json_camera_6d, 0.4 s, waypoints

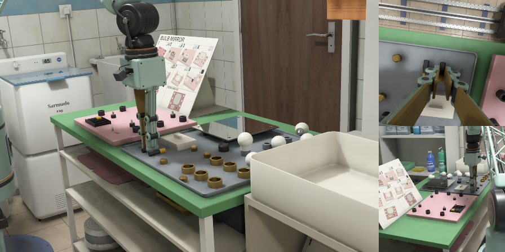R -112 44 1325, 7 96 27, -53 -20 83, 13. Base. Camera 430, -7 -96 -27
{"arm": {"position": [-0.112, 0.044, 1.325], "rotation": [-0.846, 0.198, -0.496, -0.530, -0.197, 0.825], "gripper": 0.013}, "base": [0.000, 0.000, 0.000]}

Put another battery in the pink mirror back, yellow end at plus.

{"arm": {"position": [-0.118, 0.002, 1.317], "rotation": [-0.866, 0.191, -0.463, -0.496, -0.203, 0.844], "gripper": 0.007}, "base": [0.000, 0.000, 0.000]}
